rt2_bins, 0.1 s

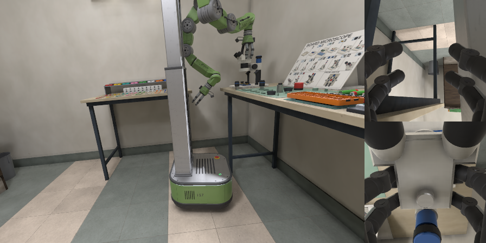R 397 203 1044, -3 0 -100, -13 99 1, 51, tips 18 -34 146, 18 34 146, -18 34 146, -18 -34 146. L -11 205 731, -67 8 -74, -11 -99 0, 50, tips 18 33 147, 18 -33 147, -18 -33 147, -18 33 147. Base. Camera 47 -1208 943, -13 96 -26, 99 11 -8

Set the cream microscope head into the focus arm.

0 128 128 127 128 128 128 181 128 128 128 128 128 128 128 128 128 128 128 128 128 128 128 128 128 128 153 128 128 128 128 128 128 128 128 128 128 128 128 128 128 128
